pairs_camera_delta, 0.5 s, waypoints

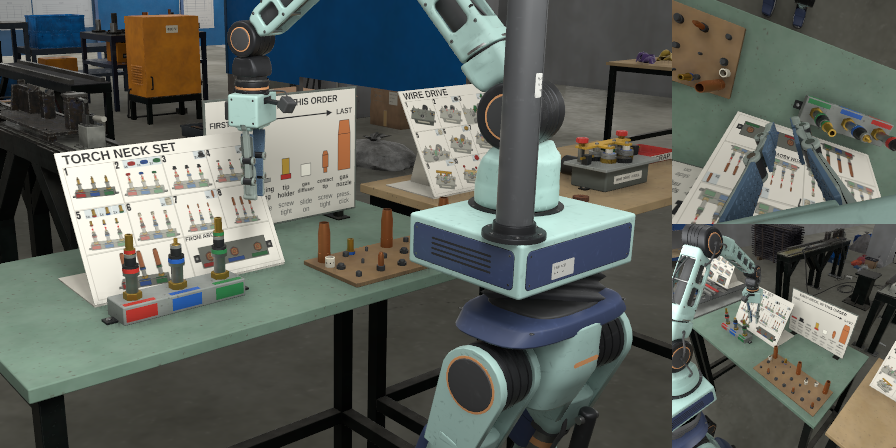R -158 -72 1651, -1 96 28, -31 26 -91, 23. Base. Camera 586, 0 -96 -28

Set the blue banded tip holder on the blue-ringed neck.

position x=+102 y=+15 z=+97 rotation rx=-0.3 ry=-38.0 rz=-11.5 | base forward=+0 left=+0 turn_left=+0.0
